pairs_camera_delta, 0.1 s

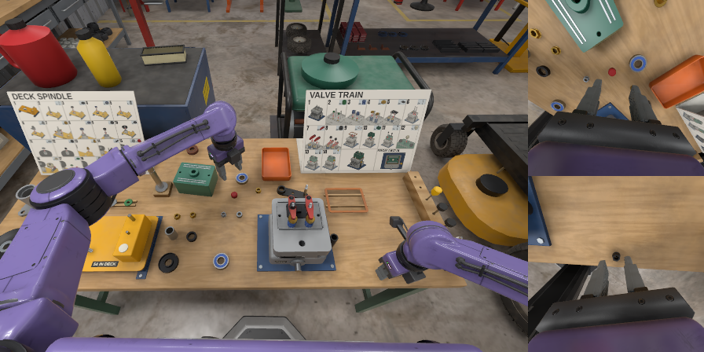R 338 262 635, 0 60 80, 97 -21 16, 31. L -107 -18 740, 0 60 80, 75 -53 39, 50. Base. Camera 715, 0 -60 -80

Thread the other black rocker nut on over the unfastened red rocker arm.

R: position x=+0 y=+1 z=+2 rotation rx=+0.0 ry=+0.3 rz=+0.4 | L: position x=+0 y=+0 z=+0 rotation rx=+0.1 ry=+0.0 rz=+0.0 | base forward=+0 left=+0 turn_left=+0.0
